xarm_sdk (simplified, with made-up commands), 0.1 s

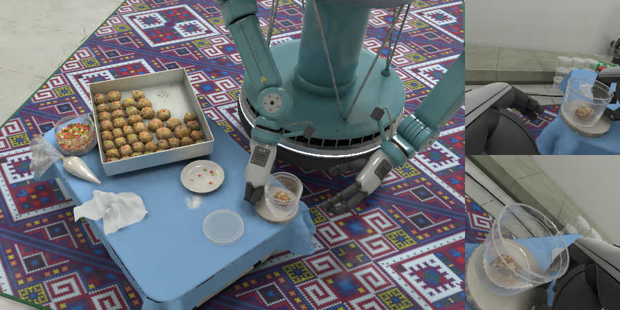R 432 -82 12, 2 -2 -100, 99 -12 2, 0, tips 17 38 106, 19 53 107, 7 44 69. L 376 74 38, 2 -76 -65, -100 -3 0, 92, tips 15 7 124, 21 -100 125, 4 -100 125. Camera 1102 39 851, -67 -18 -72, -28 96 2
right.set_servo_cartesian([431.7, -81.8, 11.5, 178.7, 1.2, 83.2])
right.set_gripper_position(0)
right.move_thumb(17.4, 38.0, 105.7)
right.move_index(19.0, 53.1, 107.3)
right.move_middle(6.6, 43.9, 69.4)
left.set_servo_cartesian([375.5, 74.4, 38.1, -179.8, -49.1, -88.4])
left.set_gripper_position(814)
left.move_thumb(14.6, 6.8, 124.0)
left.move_index(21.0, -100.2, 125.4)
left.move_middle(3.8, -100.0, 125.5)

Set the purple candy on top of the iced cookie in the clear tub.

right.set_servo_cartesian([431.7, -81.9, 10.5, 178.7, 1.2, 83.2])
right.move_thumb(17.4, 39.1, 105.3)
right.move_index(18.9, 51.9, 106.7)
right.move_middle(6.5, 43.9, 69.3)
left.set_gripper_position(811)
left.move_thumb(14.7, 6.8, 124.0)
left.move_index(21.0, -100.1, 125.4)
left.move_middle(3.8, -100.2, 125.5)
